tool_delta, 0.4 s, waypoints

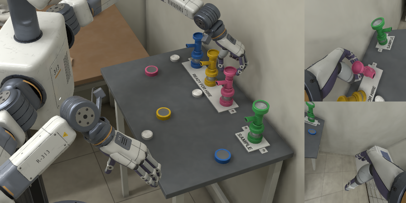R -58 867 732, 0 100 0, 99 0 -14, 96, tips 15 -12 123, 21 106 124, 4 106 125, -13 107 122, -28 104 102. L 276 1021 1342, 0 100 0, -96 0 28, 41, tips 15 -17 124, 24 -73 126, 6 -73 125, -10 -42 56, -22 -42 51. Base. Camera 1186, -1 66 75, 100 1 0

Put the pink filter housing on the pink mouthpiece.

R500500500 L500500509500500500485t501485498i499508499m500508498r500501501l500500500 B500500500
